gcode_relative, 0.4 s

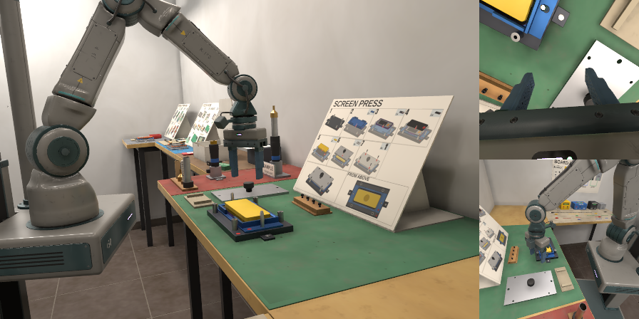R 492 130 84, 0 0 -100, -77 63 0, 70. Base. Camera 431 -882 283, 4 99 -16, 100 -5 -6

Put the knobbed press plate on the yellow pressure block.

G91 G1 X6.1 Y54.7 Z-1.0 A0.4 B0.2 C-19.8 S69.5
